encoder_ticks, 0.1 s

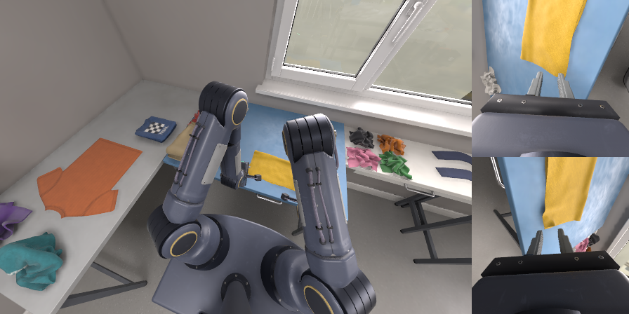R joints -41 68 -41 141 6 -50 -74, 399 -200 839, 64 -14 -75, 77 12 63, 30. L joints -26 58 -16 133 11 -46 -82, 433 91 839, 64 -14 -75, -76 -11 -64, 30. Torso joints 554. Base. Camera 41 22 1555, 53 18 -83, 32 -95 0
1586,2822,1583,3651,2116,1483,1202,30,1750,2705,1865,3563,2168,1524,1119,30,554,0,0,2048

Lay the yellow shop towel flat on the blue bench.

1542,2738,1566,3619,2142,1666,1208,36,1726,2635,1839,3570,2201,1641,1098,33,554,0,0,2048
